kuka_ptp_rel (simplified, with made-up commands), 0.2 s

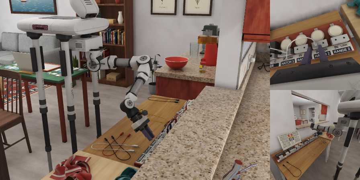R joints -11 97 117 102 -45 -69 -107, 788 -284 812, 67 0 -74, -3 -100 -2, 24. Torso joints 637. Base. Camera 1321 -1523 1564, -43 84 -33, 89 45 -1

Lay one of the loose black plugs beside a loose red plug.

PTP_REL {A1 -1.24, A2 3.03, A3 -3.94, A4 1.45, A5 -15.19, A6 0.02, A7 12.06}
SET_torso({t1 1.3})
